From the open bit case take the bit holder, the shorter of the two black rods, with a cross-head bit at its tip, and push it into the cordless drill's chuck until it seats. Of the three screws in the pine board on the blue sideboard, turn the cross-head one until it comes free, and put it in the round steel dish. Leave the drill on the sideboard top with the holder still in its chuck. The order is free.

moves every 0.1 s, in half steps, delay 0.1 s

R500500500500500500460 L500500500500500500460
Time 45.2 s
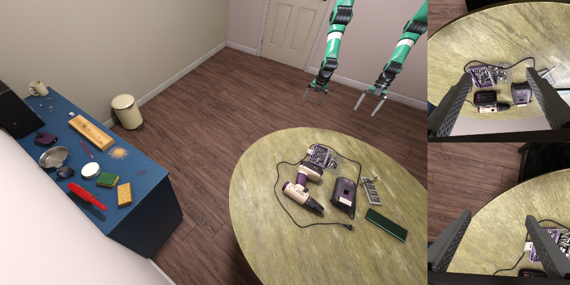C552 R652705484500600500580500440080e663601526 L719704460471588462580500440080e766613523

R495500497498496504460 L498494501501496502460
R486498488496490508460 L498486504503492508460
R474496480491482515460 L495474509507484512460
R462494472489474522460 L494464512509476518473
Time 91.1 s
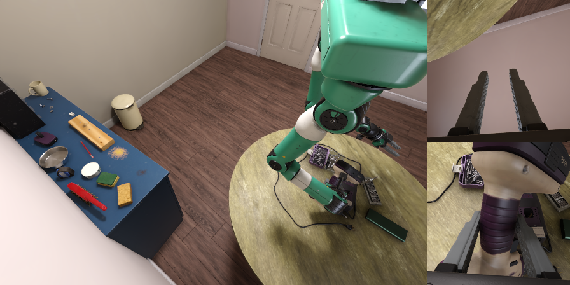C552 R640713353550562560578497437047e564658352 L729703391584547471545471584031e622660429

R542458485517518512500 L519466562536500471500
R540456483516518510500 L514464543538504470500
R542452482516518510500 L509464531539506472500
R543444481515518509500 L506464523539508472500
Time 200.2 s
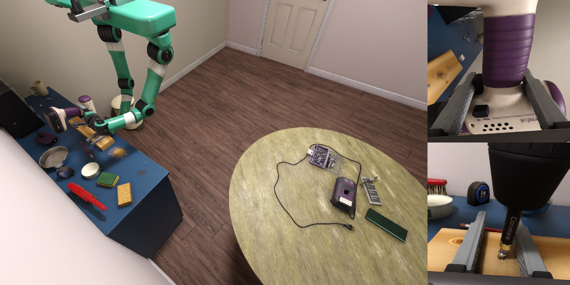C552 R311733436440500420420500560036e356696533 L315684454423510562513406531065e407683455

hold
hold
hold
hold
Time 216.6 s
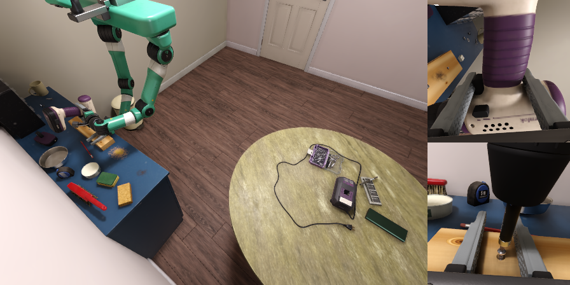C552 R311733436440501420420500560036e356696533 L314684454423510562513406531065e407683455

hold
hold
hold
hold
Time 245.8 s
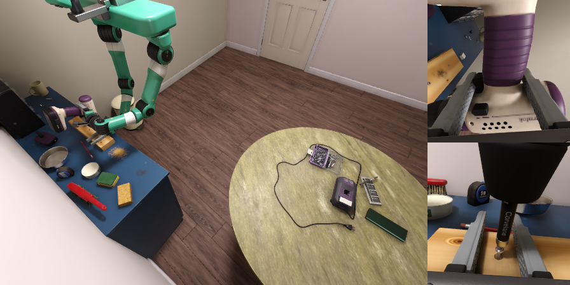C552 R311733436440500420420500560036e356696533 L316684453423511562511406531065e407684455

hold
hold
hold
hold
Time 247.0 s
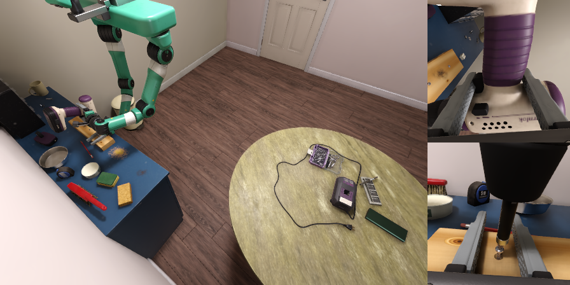C552 R311733436440500420420500560036e356696533 L316684453423512562511406532064e407684455

hold
hold
hold
hold
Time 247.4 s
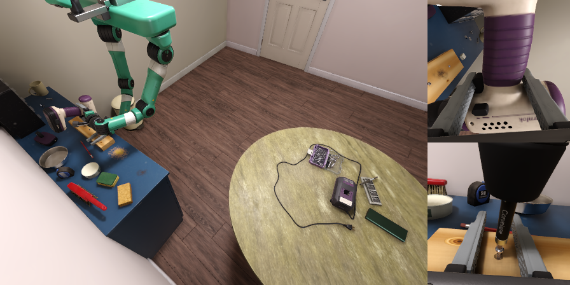C552 R311733436440500420420500560036e356696533 L316684453423512562511406532065e407684455

hold
hold
hold
hold
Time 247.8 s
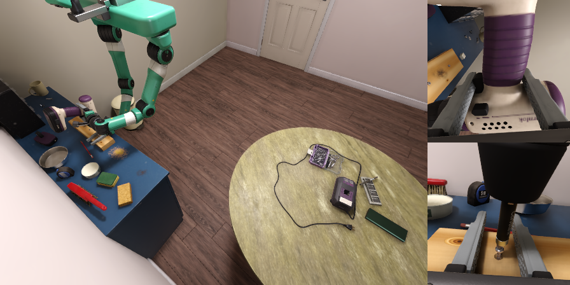C552 R311733436440500420420500560036e356696532 L316683453423512562511406532064e407684455

hold
hold
hold
hold
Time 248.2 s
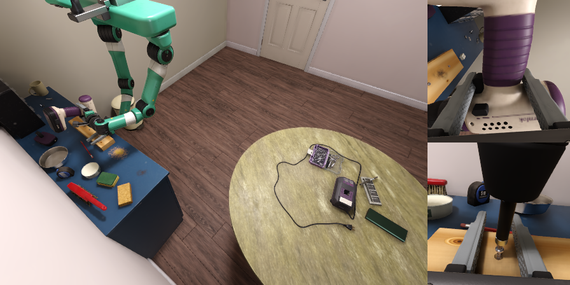C552 R311733436440500420420500560036e356696533 L316683453423511562512406532064e407684455

hold
hold
hold
hold
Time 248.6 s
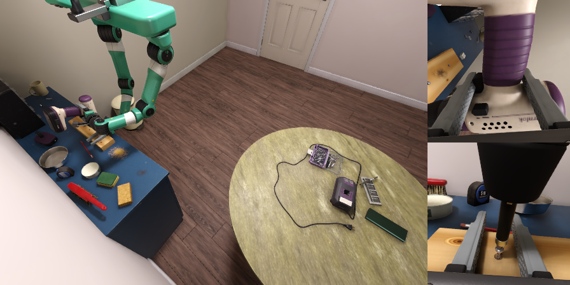C552 R311733436440500420420500560036e356696532 L316683453423511562511406531064e407684455

hold
hold
hold
hold
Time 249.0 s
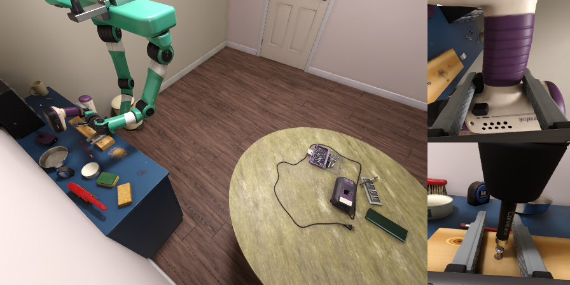C552 R311733436440500420420500560036e356696533 L316683453423512562511406532064e407684455

hold
hold
hold
hold
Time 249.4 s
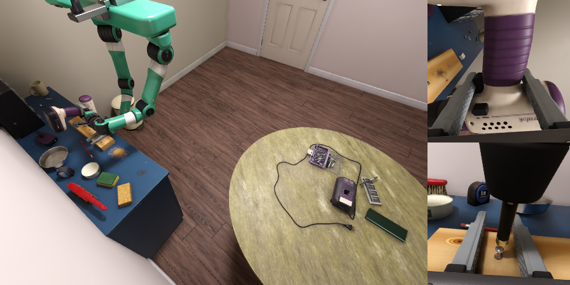C552 R311733436440500420420500560036e356696532 L316683453423512562511406532064e407684455

hold
hold
hold
hold
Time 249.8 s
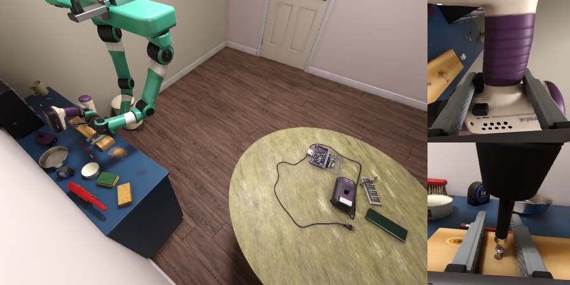C552 R311733436440500420420500560036e356696532 L316683453423512562511406531065e407684455

hold
hold
hold
hold
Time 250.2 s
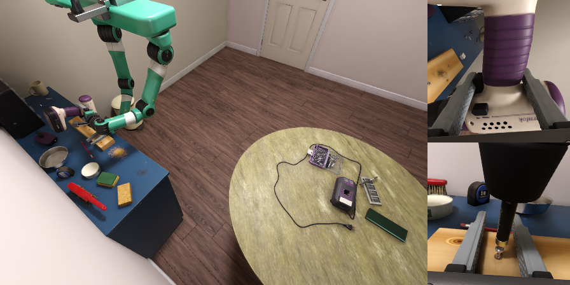C552 R311733436440500420420500560036e356696532 L316683453423512562511406532064e407684455

hold
hold
hold
hold
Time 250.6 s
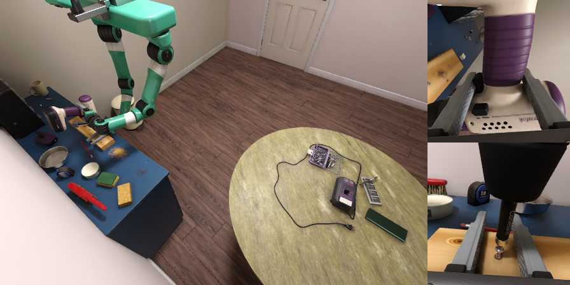C552 R311733436440500420420500560036e356696532 L316683453423511562512406532064e407684455

hold
hold
hold
hold
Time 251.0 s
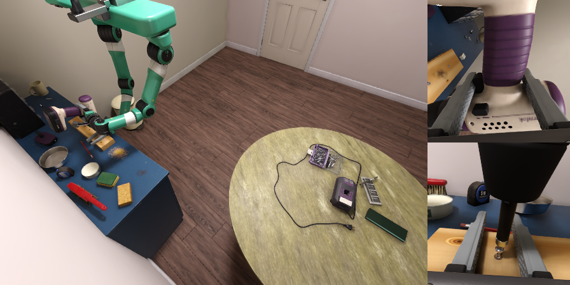C552 R311733436440500420420500560036e356696532 L316683453423512562511406531064e407684455

hold
hold
hold
hold
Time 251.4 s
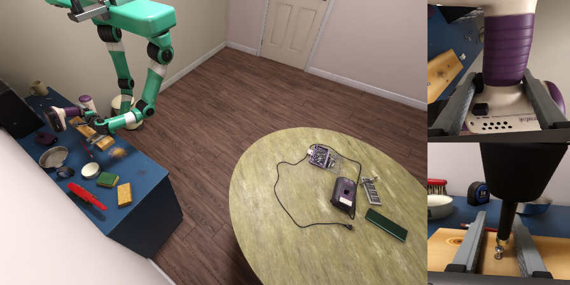C552 R311733436440500420420500560036e356696532 L316683453423512562511406532064e407684455

hold
hold
hold
hold
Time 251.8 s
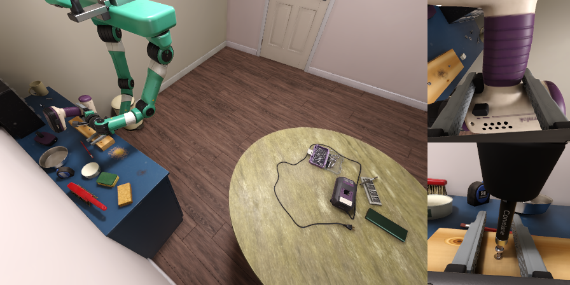C552 R311733436440500420420500560036e356696533 L316683453423512562511406532065e407684455

hold
hold
hold
hold
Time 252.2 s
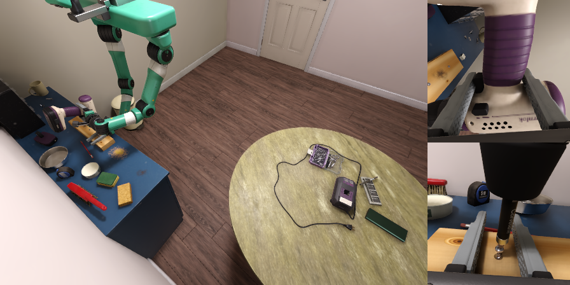C552 R311733436440500420420500560036e356696532 L316683453423512562511406532065e407683455

hold
hold
L506524501
hold
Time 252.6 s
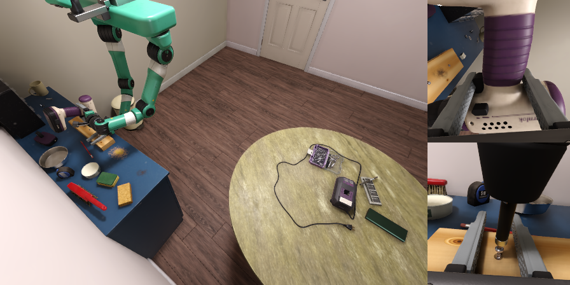C552 R311733436440500420420500560036e356696533 L316683453423511562511406531064e407684455

hold
L504522499495498494500
L504522499
hold
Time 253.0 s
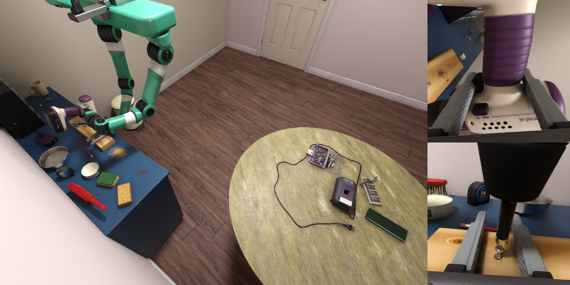C552 R311733436440500420420500560036e356696533 L316683453423512562511406532065e408684455

L506522501496500495500
hold
hold
hold
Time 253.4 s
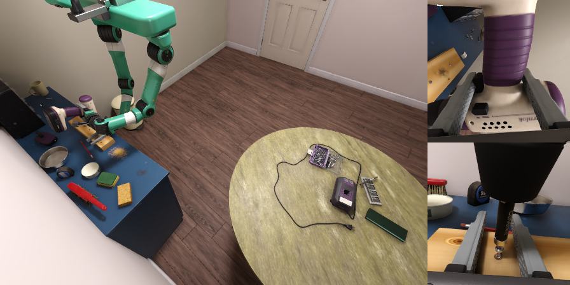C552 R311733436440500420420500560036e356696533 L316683453423513562511406532064e407684455

hold
hold
hold
hold
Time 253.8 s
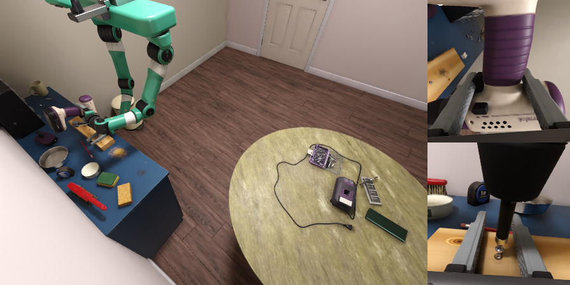C552 R311733436440500420420500560036e356696532 L317683453423513562510406532064e407683455

hold
hold
hold
hold
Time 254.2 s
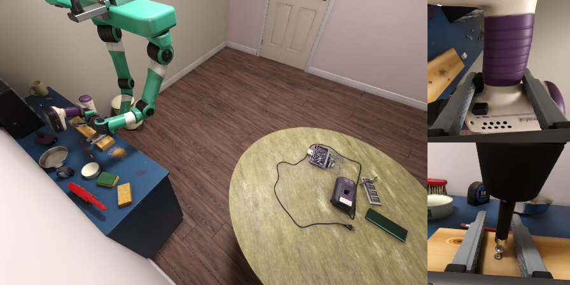C552 R311733436440500420420500560036e356696532 L316683453423513562510406532064e407683455

hold
hold
hold
hold
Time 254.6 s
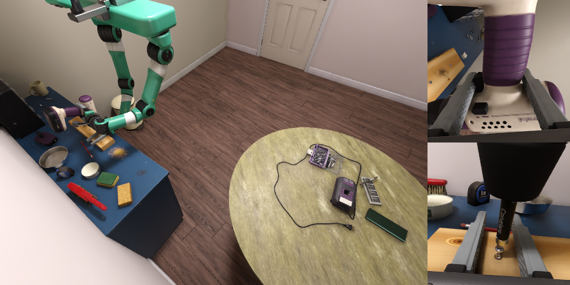C552 R311733436440500420420500560036e356696532 L317683453423513562510406532064e407683455

L504522502
hold
hold
hold
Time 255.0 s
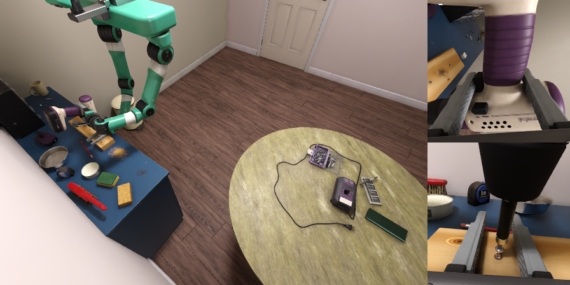C552 R311733436440500420420500560036e356696533 L317683453423513562510406532065e407683455

hold
hold
hold
hold
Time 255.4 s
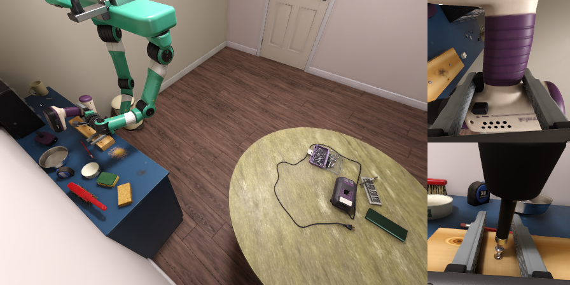C552 R311733436440500420420500560036e356696532 L317683453423513562510406532065e407683455

hold
hold
hold
hold
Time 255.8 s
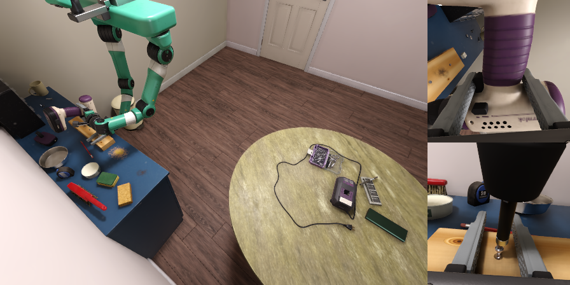C552 R311733436440500420420500560036e356696532 L317683453423513562510406532064e408684455

hold
hold
hold
hold
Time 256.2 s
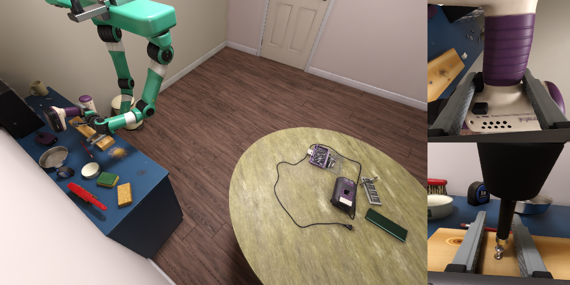C552 R311733436440500420420500560036e356696532 L317683453423513562510406533064e408683455

hold
hold
hold
hold
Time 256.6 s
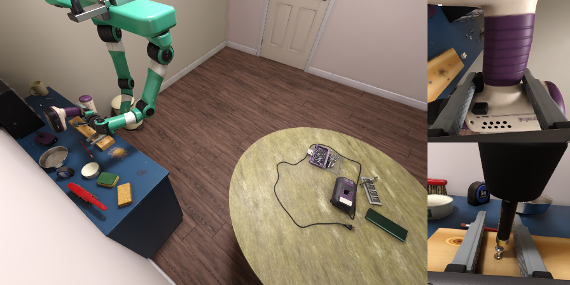C552 R311733436440500420420500560036e356696532 L317683453423513562510406532064e408684455

hold
hold
hold
hold
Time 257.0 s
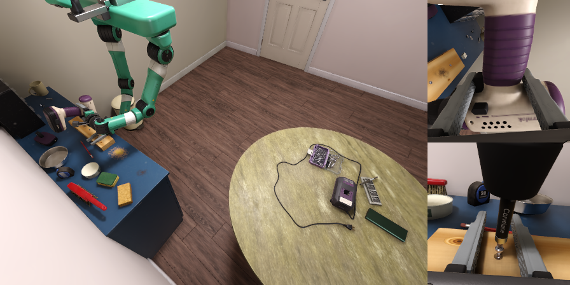C552 R311733436440500420420500560036e356696532 L317683453423513562510406532065e408683455

hold
hold
hold
hold
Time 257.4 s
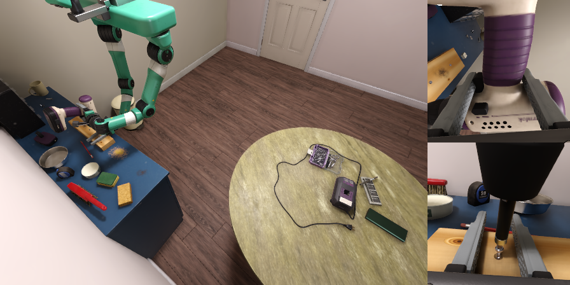C552 R311733436440500420420500560036e356696533 L317683453423513562510406532064e408683455

hold
hold
hold
hold
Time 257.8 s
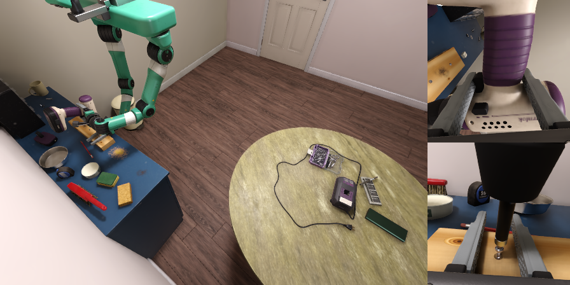C552 R311733436440500420420500560036e356696533 L316683453423513562510406532065e408683455

hold
hold
hold
hold
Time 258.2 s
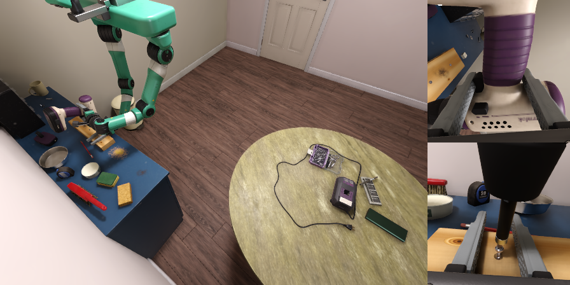C552 R311733436440500420420500560036e356696533 L317683453423513562510406532064e408683455

hold
hold
hold
hold
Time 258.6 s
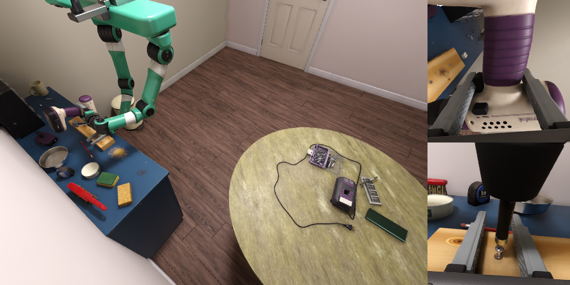C552 R311733436440500420420500560036e356696533 L316683453423513562510406532065e408683455

hold
hold
hold
hold
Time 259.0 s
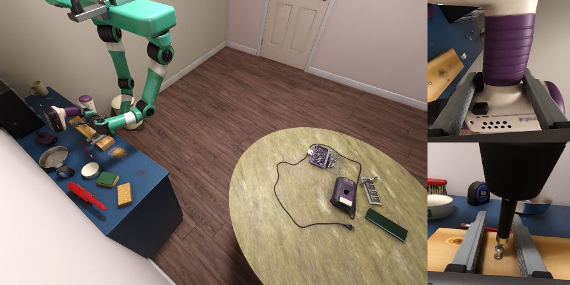C552 R311733436440500420420500560036e356696533 L317683453423513562510406532065e408684455

hold
hold
hold
hold
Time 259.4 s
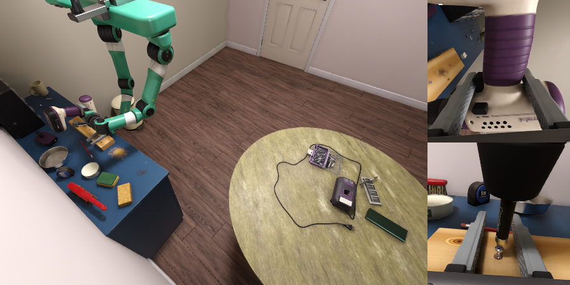C552 R311733436440500420420500560036e356696532 L317683453423513562510406532064e408683455

hold
hold
hold
hold
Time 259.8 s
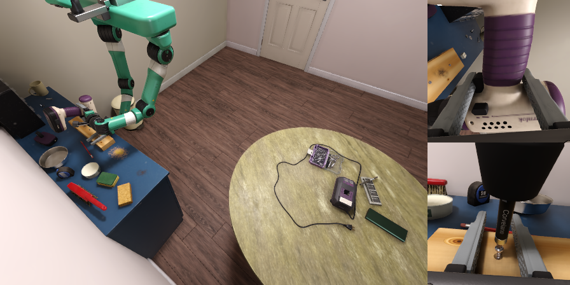C552 R311733436440500420420500560036e356696532 L316683453423513562511406532065e408683455

hold
hold
hold
hold
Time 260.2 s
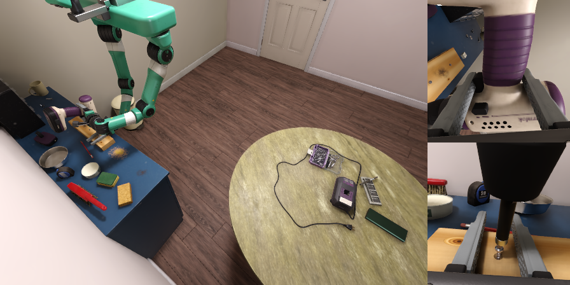C552 R311733436440500420420500560036e356696533 L317683453423513562510406532064e408683455

hold
hold
hold
hold
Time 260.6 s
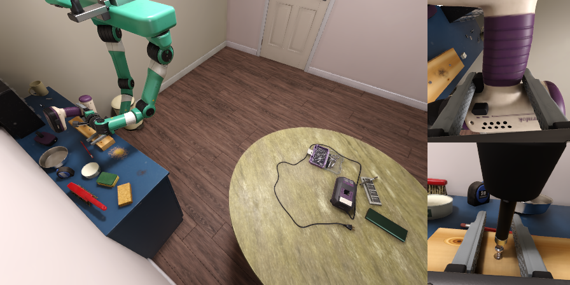C552 R311733436440500420420500560036e356696533 L316683453423513562510406533065e408684455

hold
hold
hold
hold
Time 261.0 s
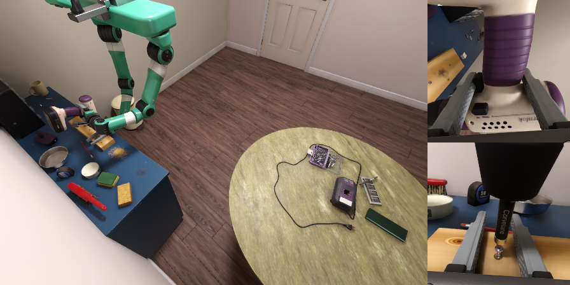C552 R311733436440500420420500560036e356696532 L316683453423513562510406532064e408684455

hold
hold
hold
hold
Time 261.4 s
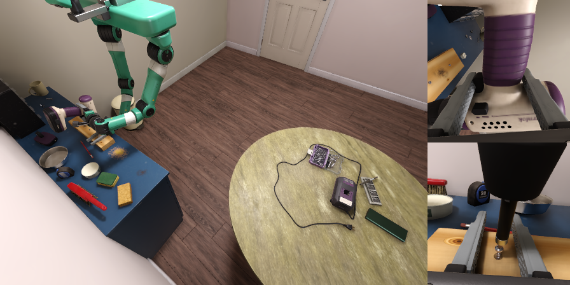C552 R311733436440500420420500560036e356696532 L317683453423513562510406532064e408684455

hold
L504522499
hold
L506520501496498495500
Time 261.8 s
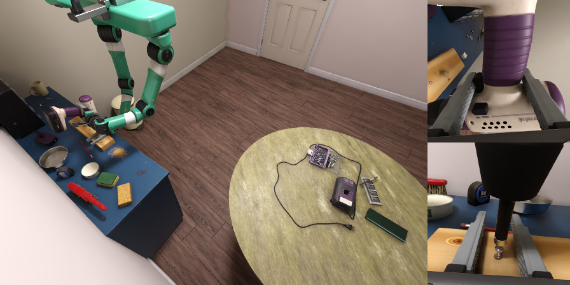C552 R311733436440500420420500560036e356696533 L317683453423513562510406532065e408683455

L506522501
L506522501495500494500
L506520501
hold
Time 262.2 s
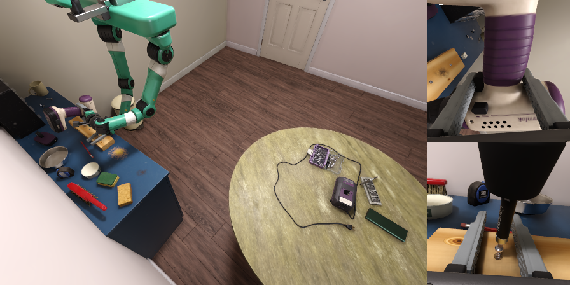C552 R311733436440500420420500560036e356696533 L317683453423514562509406533065e408684455

hold
hold
hold
hold
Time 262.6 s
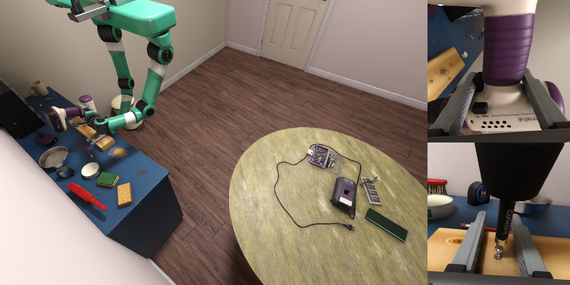C552 R311733436440500420420500560036e356696533 L317683453423514562510406533064e408683455

hold
hold
hold
hold
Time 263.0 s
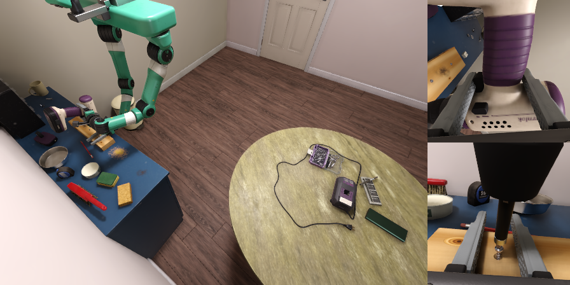C552 R311733436440500420420500560036e356696533 L317683453423514562510406533065e408683455

hold
hold
hold
hold
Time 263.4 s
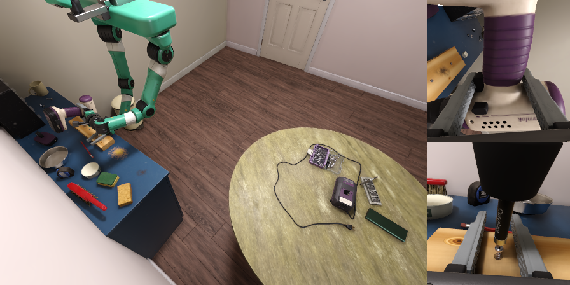C552 R311733436440500420420500560036e356696533 L317683453423514562510406533065e408683455

hold
hold
hold
hold
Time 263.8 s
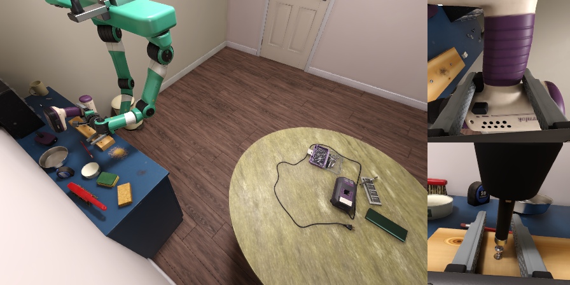C552 R311733436440500420420500560036e356696532 L317683453423514562510406533064e408683455

hold
hold
hold
hold
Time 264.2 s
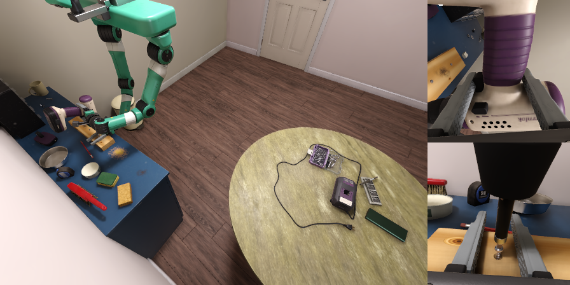C552 R311733436440500420420500560036e356696533 L317683453423514562509406533064e408683455

hold
hold
hold
hold
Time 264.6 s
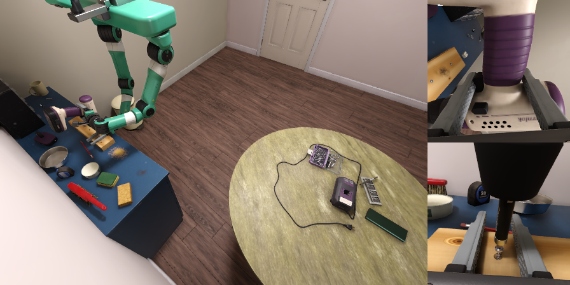C552 R311733436440500420420500560036e356696533 L317683453423514562510406533064e408683455

hold
hold
hold
hold
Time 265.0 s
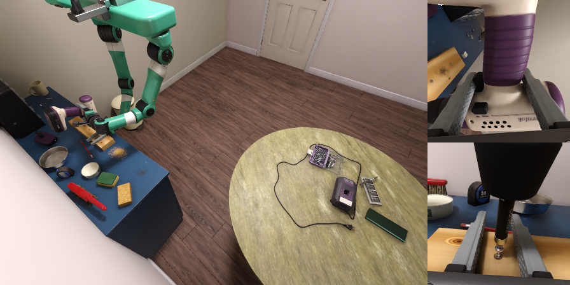C552 R311733436440500420420500560036e356696533 L317683453423514562510406533065e408683455

hold
hold
hold
hold
